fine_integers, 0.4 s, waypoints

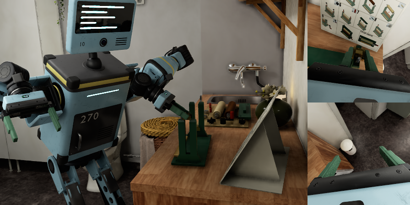R 464 -442 1140, 70 -6 -71, -8 -100 0, 110. L 561 88 1084, 70 42 -57, 52 -86 0, 31. Base. Camera 1288 -777 1381, -70 68 -21, 70 71 -6
46362,-44186,113988,28774,-1161,11803,11000,56089,8762,108403,-24922,-6955,-13014,3101,0,0,0

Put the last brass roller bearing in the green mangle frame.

46359,-44189,113989,28774,-1161,11805,11000,55905,8688,100434,-24927,-6942,-13020,2714,-2,2,0
